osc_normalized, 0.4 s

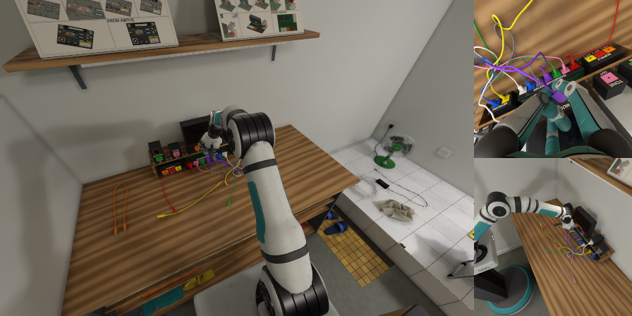R 785 -16 198, 31 17 -94, 91 23 34, 35, tips 0 28 100, 10 -3 148, 19 18 147, -15 17 147, -9 -3 147. Base. Camera 19 153 866, 67 -30 -68, -41 -91 0

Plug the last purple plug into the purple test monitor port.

[0.199, -0.361, 0.194, -0.060, 0.041, -0.278, 0.75, 0.000, 0.000, 0.000, 0.000, 0.000, 0.000, 0.000, 0.000, 0.000, 0.000, 0.000, 0.000, 0.000, 0.000, 0.000, 0.000, 0.000, 0.000]
